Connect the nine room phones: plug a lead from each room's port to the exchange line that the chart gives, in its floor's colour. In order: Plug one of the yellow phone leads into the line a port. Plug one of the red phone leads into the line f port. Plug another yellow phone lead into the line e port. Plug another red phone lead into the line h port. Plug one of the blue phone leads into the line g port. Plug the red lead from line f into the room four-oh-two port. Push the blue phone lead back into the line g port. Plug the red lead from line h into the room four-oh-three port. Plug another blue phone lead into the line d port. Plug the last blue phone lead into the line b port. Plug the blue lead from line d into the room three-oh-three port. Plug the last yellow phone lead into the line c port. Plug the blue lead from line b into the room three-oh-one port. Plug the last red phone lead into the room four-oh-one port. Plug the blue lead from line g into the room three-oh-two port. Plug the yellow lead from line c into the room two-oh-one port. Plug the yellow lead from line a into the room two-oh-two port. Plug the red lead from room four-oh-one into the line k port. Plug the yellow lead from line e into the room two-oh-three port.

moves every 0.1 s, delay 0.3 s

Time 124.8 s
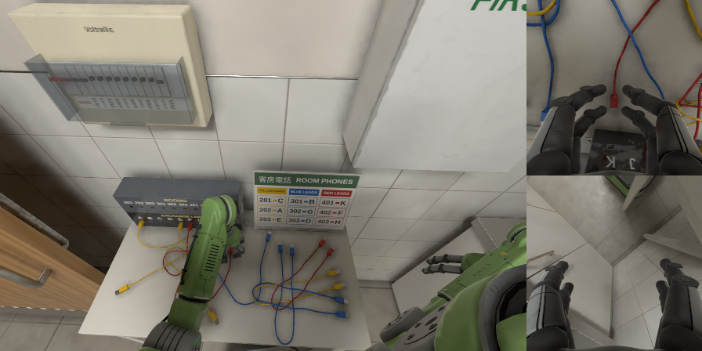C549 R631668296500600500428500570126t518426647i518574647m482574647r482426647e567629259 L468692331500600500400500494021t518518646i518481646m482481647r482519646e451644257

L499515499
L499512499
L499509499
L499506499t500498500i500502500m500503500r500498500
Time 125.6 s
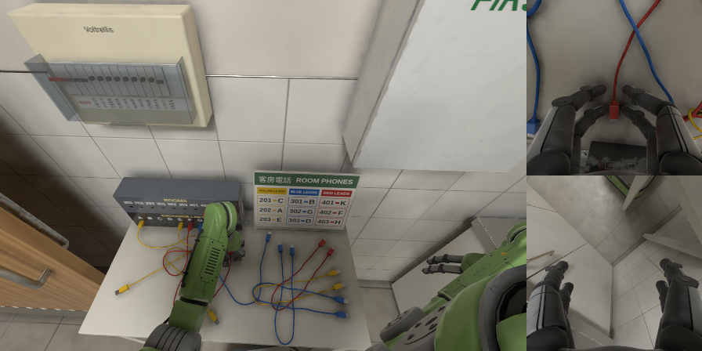C549 R631668296500600500428500570126t518426647i518574647m482574647r482426647e567629259 L468699331500600500400500493017t518516646i518483646m482483647r482517647e451645257

Lt500495500i500505500m500501499r500499500
Lt500495500i500505500m500500499r500500499
Lt500495500i500505500r500500499
Lt500495500i500505500
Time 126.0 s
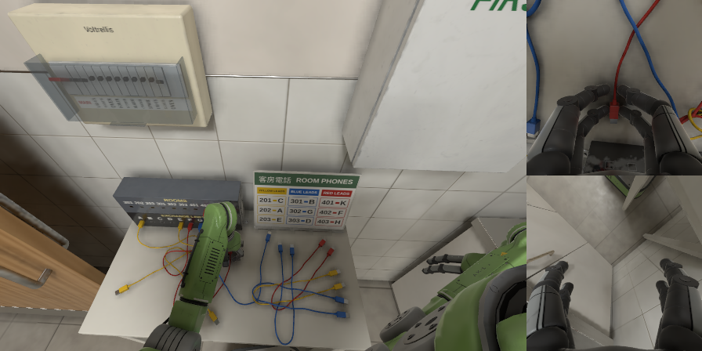C549 R631668296500600500428500570126t518426647i518574647m482574647r482426647e567629259 L468699331500600500400500493004t518509646i518489647m482486647r482515647e451645257

Lt500495500i500505500
Lt500494500i500506500
Li500507499
Lt500496498i500505498m500503499r500498499
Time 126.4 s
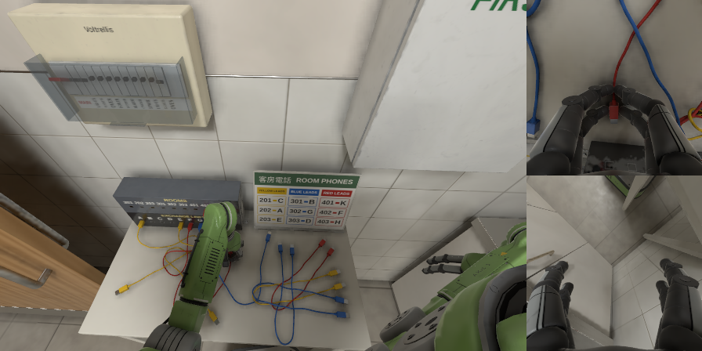C549 R631668296500600500428500570126t518426647i518574647m482574647r482426647e567629259 L468699331500600500400500493000t518506647i518492648m482485647r482515647e451645257

Lt500484491i500522488m500520491r500480492
Lt500473483i500537475m500535480r500465481
Lt500467477i500545464m500543470r500457471
hold
